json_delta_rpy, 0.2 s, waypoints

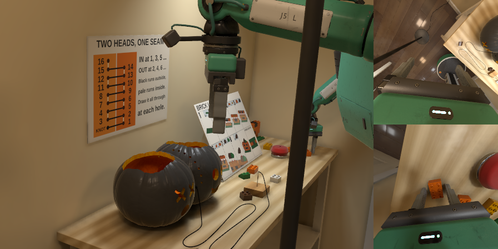R 50 -706 781, -1 -1 -100, 99 10 -1, 49. L 566 417 1164, 0 0 -100, 0 -100 0, 110. Base. Camera 636 1219 1345, -2 -97 -24, -100 1 5

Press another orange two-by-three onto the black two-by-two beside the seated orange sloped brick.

{"right": {"position": {"x": 0.6, "y": 0.3, "z": -0.3}, "rotation": {"roll": 0.0, "pitch": -0.1, "yaw": 0.0}}, "left": {"position": {"x": 0.0, "y": 0.2, "z": 0.0}, "rotation": {"roll": -0.1, "pitch": 0.0, "yaw": 0.0}}, "base": {"forward": 0.0, "left": 0.1, "turn_left": 0.0}}
